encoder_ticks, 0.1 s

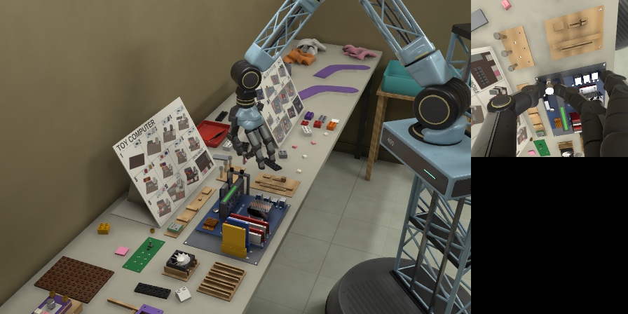R joints 57 39 37 113 -35 40 -122, 590 -283 144, -1 0 -100, -55 83 1, 10, tips 0 -18 175, 30 95 176, 0 16 178, -30 94 177. Torso joints 516. Camera 1098 1171 1015, -27 -82 -50, -95 30 1
2695,2490,2466,3331,1648,2508,659,10,0,-18,175,30,95,176,0,16,178,-30,94,177,516

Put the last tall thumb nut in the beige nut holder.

2707,2515,2421,3308,1651,2491,725,0,0,-11,172,30,95,176,0,3,173,-30,94,177,516
